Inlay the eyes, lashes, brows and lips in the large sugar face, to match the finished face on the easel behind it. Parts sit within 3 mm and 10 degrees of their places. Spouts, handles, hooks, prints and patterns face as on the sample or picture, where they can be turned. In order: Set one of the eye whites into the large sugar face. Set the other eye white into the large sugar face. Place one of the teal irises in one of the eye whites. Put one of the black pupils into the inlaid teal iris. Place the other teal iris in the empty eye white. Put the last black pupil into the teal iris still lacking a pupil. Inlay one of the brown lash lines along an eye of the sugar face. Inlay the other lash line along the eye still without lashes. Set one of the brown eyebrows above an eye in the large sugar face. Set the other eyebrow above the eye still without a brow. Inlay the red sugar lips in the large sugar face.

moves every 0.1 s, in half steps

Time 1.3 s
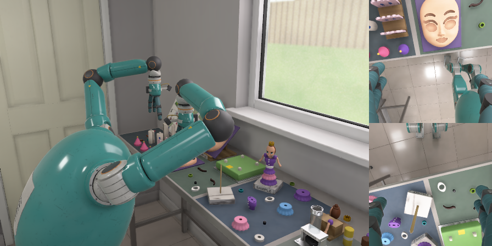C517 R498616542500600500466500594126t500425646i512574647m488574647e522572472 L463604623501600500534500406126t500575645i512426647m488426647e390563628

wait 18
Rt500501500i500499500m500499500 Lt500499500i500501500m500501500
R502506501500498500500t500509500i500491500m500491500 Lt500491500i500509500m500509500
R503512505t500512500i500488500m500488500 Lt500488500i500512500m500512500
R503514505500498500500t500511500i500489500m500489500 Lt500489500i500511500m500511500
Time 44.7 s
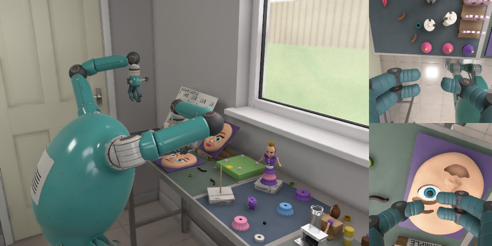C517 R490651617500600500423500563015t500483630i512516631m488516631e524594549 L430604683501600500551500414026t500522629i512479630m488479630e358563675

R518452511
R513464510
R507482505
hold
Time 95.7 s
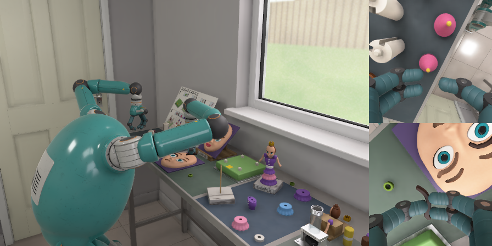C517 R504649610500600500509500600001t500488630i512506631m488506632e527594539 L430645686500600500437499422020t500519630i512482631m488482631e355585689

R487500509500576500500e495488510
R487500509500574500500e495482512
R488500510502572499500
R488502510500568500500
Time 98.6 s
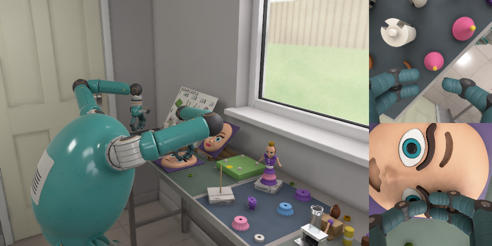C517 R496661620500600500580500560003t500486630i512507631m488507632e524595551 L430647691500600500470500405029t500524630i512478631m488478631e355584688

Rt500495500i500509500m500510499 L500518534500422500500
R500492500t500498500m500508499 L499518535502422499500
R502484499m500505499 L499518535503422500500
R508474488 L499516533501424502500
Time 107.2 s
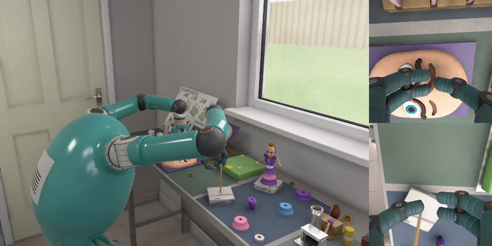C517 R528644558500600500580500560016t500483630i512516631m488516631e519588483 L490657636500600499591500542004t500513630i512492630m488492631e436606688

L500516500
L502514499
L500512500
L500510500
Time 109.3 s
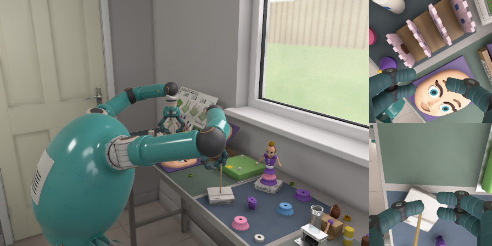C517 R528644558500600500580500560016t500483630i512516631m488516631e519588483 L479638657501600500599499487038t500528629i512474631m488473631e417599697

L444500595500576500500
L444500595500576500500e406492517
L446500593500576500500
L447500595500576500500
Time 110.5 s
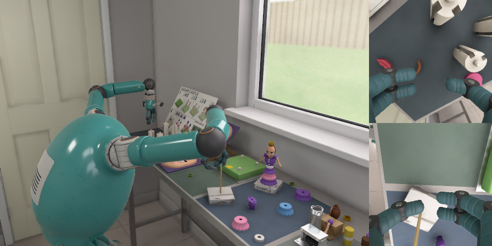C517 R528644558500600500580500560016t500483630i512516631m488516631e519589483 L445646716501600500482500402038t500528629i512474631m488473631e372595698

L476570539501534502500
L488552523503520500500
L495528510
L498508501500502500500
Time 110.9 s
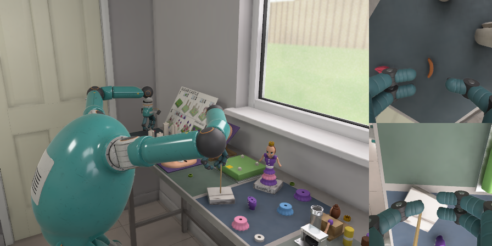C517 R528644558500600500580500560016t500483630i512516631m488516631e519589483 L441657722500600500465500406038t500528629i512474631m488473631e370597698

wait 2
L500500500
hold
L500508500500498500500t500494500i500505500m500505500
L502518499500496500500
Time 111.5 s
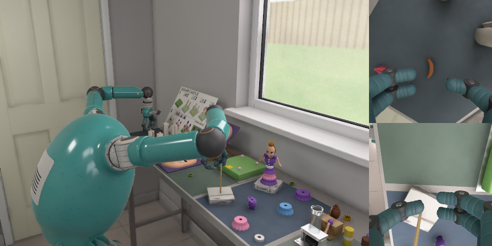C517 R528644558500600500580500560016t500483630i512516631m488516631e519589483 L441658722500600500465500406036t500527629i512474631m488474630e370597698

L502530499500496500500i500505500m500505500
L500538500500496500500i500505500m500505500
L500538500t500498500i500505500m500505500
L500530500i500505500m500505500
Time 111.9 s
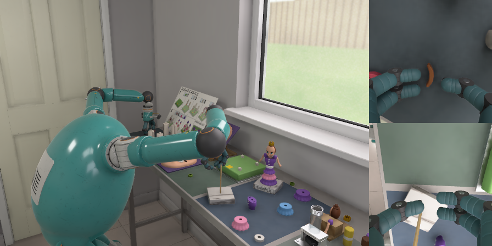C517 R528644558500600500580500560016t500483630i512516631m488516631e519589483 L442665722500600500468500405025t500522629i512481631m488480630e371598699

L500520500t500497500i500505500m500505500
Lt500497500i500505500m500505500
Lt500496500i500505500m500505500
Lt500496500i500505500m500505500
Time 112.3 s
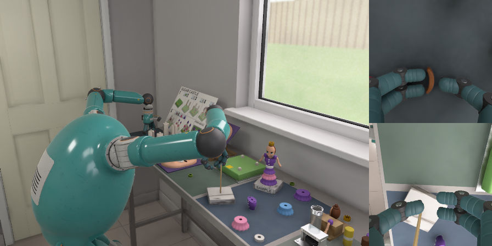C517 R528644558500600500580500560016t500483630i512516631m488516631e519589483 L442667722500600500468500405016t500519629i512486631m488486630e371599699

Lt500496500i500505500m500505500
Lt500496500i500505500m500505500
Lt500496500i500505500m500505500
Lt500496500i500505500m500505500
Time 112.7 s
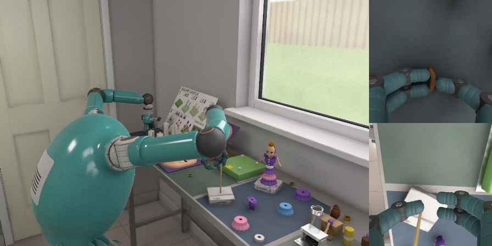C517 R528644558500600500580500560016t500483630i512516631m488516631e519589483 L442667722500600500468500405006t500514630i512492631m488491631e371599699

Lt500500499i500502500m500502500
Lt500498498i500502498m500501498
Lm500502498
Lt500496499i500503498m500503498
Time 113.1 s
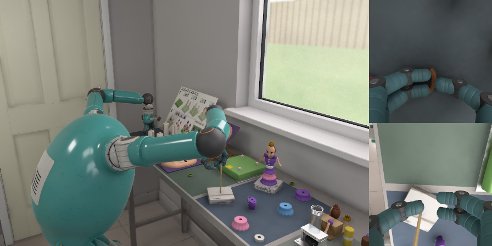C517 R528644558500600500580500560016t500483630i512516631m488516631e519589483 L442667722500600500468500405005t500514629i512492631m488492630e371599699

Lm500503499
Lt500497499
L500490500
L500472500
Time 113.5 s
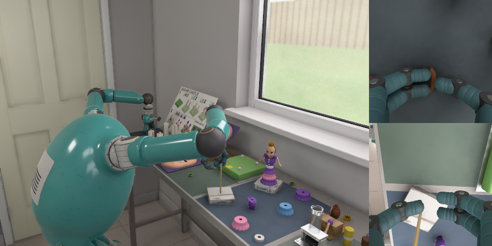C517 R528645558500600500580500560016t500483630i512516631m488516631e519589483 L441666722500600500468500405005t500514629i512492631m488492631e371599699

L500444500
L500416500
L508398491500494500500
L516396473500482500500e513484500
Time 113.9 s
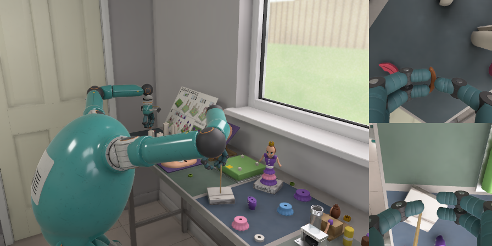C517 R528644558500600500580500560016t500483630i512516631m488516631e519589483 L442650722500600500469500405005t500514629i512492631m488492631e371596698

L531418447500464500500e524490503
L549454419500446500500e536502509
L561484401498434501500e550512513
L564496396498428501500e560512512
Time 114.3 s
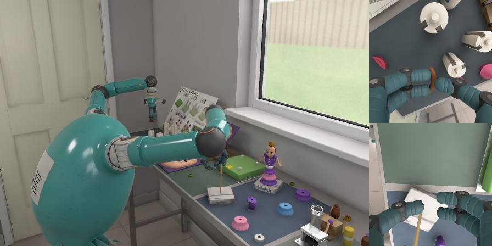C517 R528644558500600500580500560016t500483630i512516631m488516631e519589483 L451638706500600500505500400005t500514629i512492631m488492631e378596700

L563500394498426501500
L563500394500426500500
L564500396500428500500
L562502397500428500500
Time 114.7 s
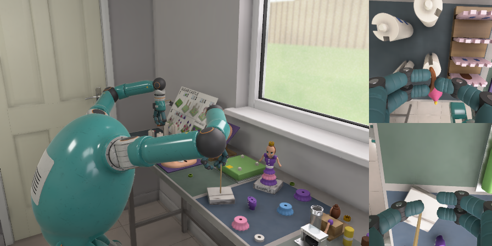C517 R528644558500600500580500560016t500483630i512516631m488516631e519589483 L464638683500600500555500416005t500514629i512492631m488492631e394599701

L561502396500426500500e594502491
L563500394500426500500e598498482
L563500394500426500500e601498474
L563502394500426500500e601498467
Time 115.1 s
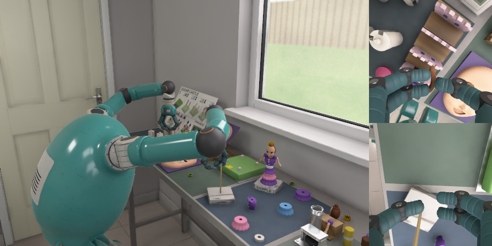C517 R528645558500600500580500560016t500483630i512516631m488516631e519589483 L477638661500600501590500456005t500514629i512492631m488492631e415599698

L562504397500428500500e597494460
L562512397500428500500
L561520399500428500500
L561526399500428500500
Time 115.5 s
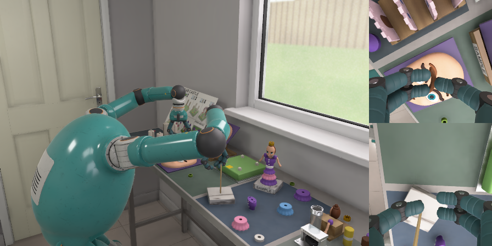C517 R528644558500600500580500560016t500483630i512516631m488516631e519589483 L491640638500600501600500507005t500514629i512492631m488492631e436598687

L559534400500430500500
L556536405500434497500
L546536421500446497500
L531534447500462500500
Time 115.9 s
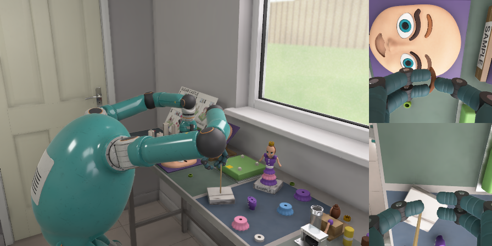C517 R528644558500600500580500560016t500483630i512516631m488516631e519589483 L502648619500600500586500551005t500514629i512492631m488492631e452600673

L515524471500478500500
L507512489
hold
hold
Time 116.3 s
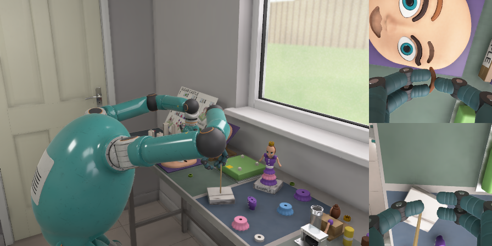C517 R528644558500600500580500560016t500483630i512516631m488516631e519589483 L504651615500600500580500559005t500514629i512492631m488492631e455602670

hold
L491510511500498500500
L481520518500496500500
L475524526500494500500
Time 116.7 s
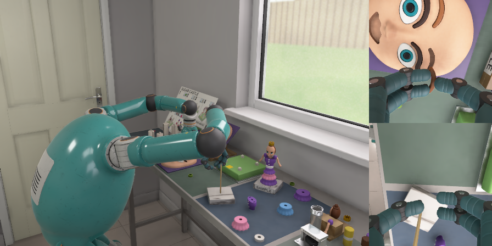C517 R528644558500600500580500560016t500483630i512516631m488516631e519589483 L502654617500600500579500561005t500514629i512492631m488492631e453603673

L477524525
L485522516500498500500t500498500i500504498m500504498
L494520505500498500500
L498516501
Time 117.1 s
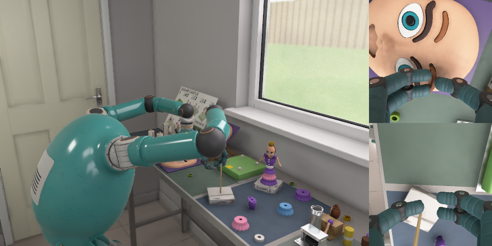C517 R528644558500600500580500560016t500483630i512516631m488516631e519589483 L499658620500600500578500563004t500514631i512493631m488493631e450605677

L500514500
L500512500
L500510500
L500506500
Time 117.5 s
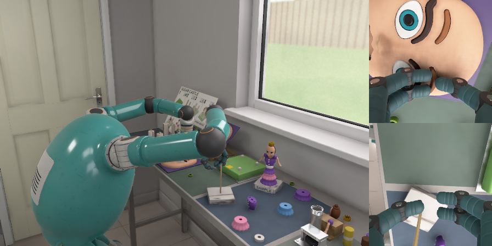C517 R528644558500600500580500560016t500483630i512516631m488516631e519589483 L499661620500600500578500562004t500515631i512494631m488493630e450607677

Lt500496498i500502499m500502499
hold
hold
Lt500498499i500501500m500501500
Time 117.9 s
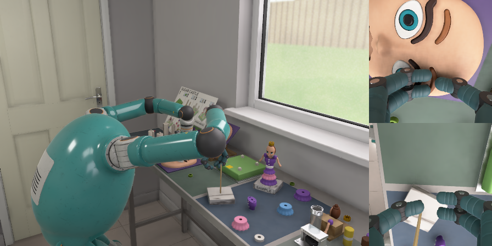C517 R528644558500600500580500560016t500483630i512516631m488516631e519589483 L499661620500600500578500562004t500515631i512493631m488493630e450607677

L501498502t500501500i500501500m500501500
Lt500502500i500499500m500499500
Lt500504500i500497500m500497500
Lt500505500i500495500m500495500
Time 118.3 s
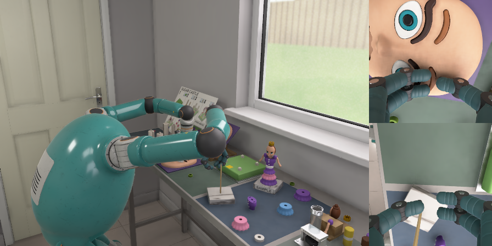C517 R528644558500600500580500560016t500483630i512516631m488516631e519589483 L499660620500600500578500563008t500517631i512492631m488492631e450607677

L500498500t500507500i500489500m500490500
L500492500t500513500i500484500m500484500
L500482500t500514499i500483500m500481500
L497466505500504500500t500509499i500485500
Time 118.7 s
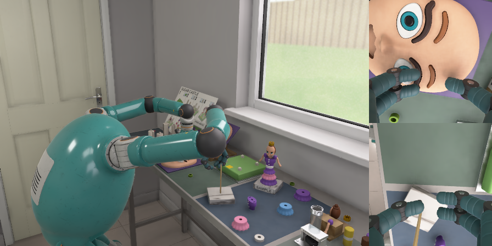C517 R528644558500600500580500560016t500483630i512516631m488516631e519589483 L499658621500600500578500562037t500530631i512476631m488475631e450606677

L493446516500506500500t500504499
L484426537500514500500
L475412558500522500500
L467414575498528501500
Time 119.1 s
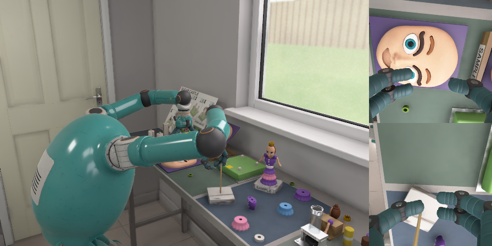C517 R528644558500600500580500560016t500483630i512516631m488516631e519589483 L495641630501600500585499552046t500532630i512469631m488470631e444599681

L459428587498532501500e431464545
L454454600500538500500e415460548
L452474607500540500500e407474548
L451490612500542500500
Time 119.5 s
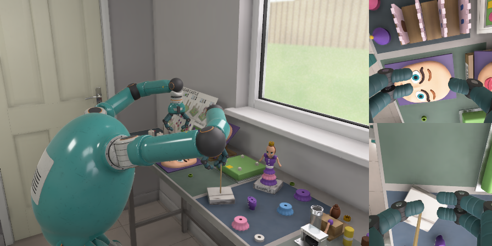C517 R528645558500600500580500560016t500483630i512516631m488516631e519588483 L485633652500600500596500527046t500532630i512469631m488469631e427591691

L448502612501544502500
L450498614500544500500
L450500614500542500500
L450500614500542500500
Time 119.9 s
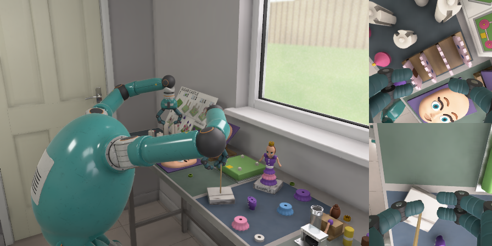C517 R528644558500600500580500560016t500483630i512516631m488516631e519589483 L475632676500600500600500496046t500532630i512469631m488469631e408594698

L448500612500544500500
L448500612500544500500
L450500614502544499500e436492502
L450502614503544500500
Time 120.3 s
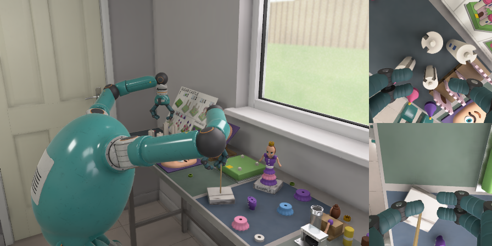C517 R528645558500600500580500560016t500483630i512516631m488516631e519589483 L464633700500600500593499464046t500532630i512469631m488469631e393594700

L448500612502544499500
L450506611500544500500
L450516611500542500500
L453538603501540502500
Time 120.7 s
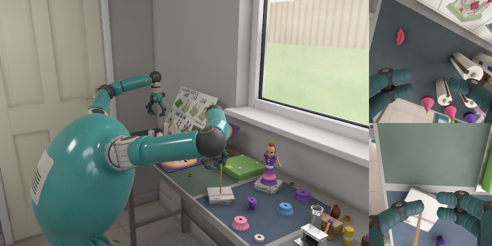C517 R528644558500600500580500560016t500483630i512516631m488516631e519589483 L453635724500600499578499438046t500532630i512469631m488469631e385595700

L458560593503536500500
L464580578502532499500
L469586566502526499500
L478574545503518500500
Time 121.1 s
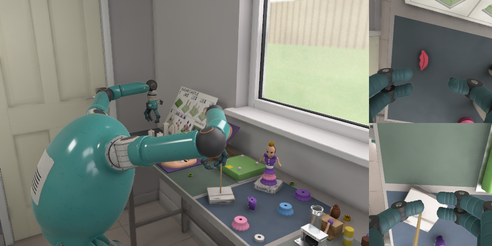C517 R528644558500600500580500560016t500483630i512516631m488516631e519589483 L446652740500600499563499422046t500532630i512469631m488469631e382599701

L489556525501510502500
L495530510
hold
L500500500502500499500
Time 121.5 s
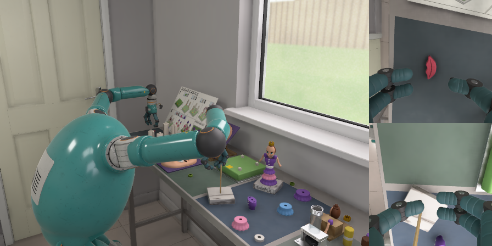C517 R528644558500600500580500560016t500483630i512516631m488516631e519589483 L445657742500600500561500421046t500532630i512469631m488469631e383601701

L502500499
hold
Lt500498500i500505500m500504500
L501512502t500497500m500505500
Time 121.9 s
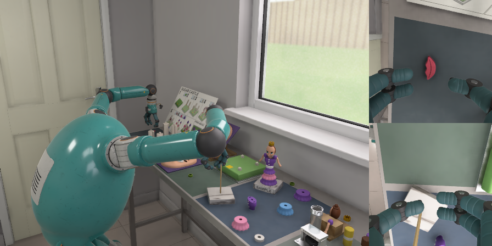C517 R528644558500600500580500560016t500483630i512516631m488516631e519589483 L445657742500600500561500421043t500531630i512471631m488471631e382601701

L503524500i500505500m500505500
L503536500t500494500i500505500m500505500
L503538500i500505500m500505500
L500534500i500505500m500505500
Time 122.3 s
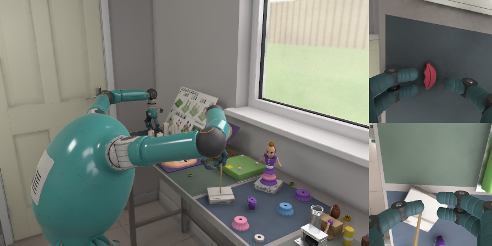C517 R528644558500600500580500560016t500483630i512516631m488516631e519589483 L446665742500600500561500421032t500526630i512477631m488477631e383603702

L500524500t500497500i500505500m500505500
L498512501t500497500i500505500m500505500
Lt500497500i500505500m500505500
L500500500t500496500i500505500m500505500
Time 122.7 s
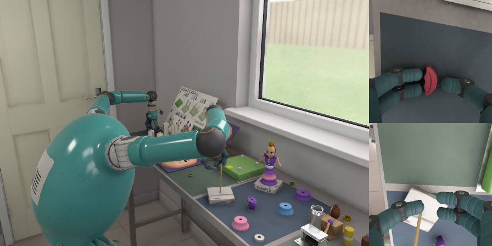C517 R528644558500600500580500560016t500483630i512516631m488516631e519589483 L446667743500600500561500421023t500523630i512482631m488482631e383604702

Lt500496500i500505500m500505500
Lt500496500i500505500m500505500
Lt500496500i500505500m500505500
Lt500496500i500505500m500505500
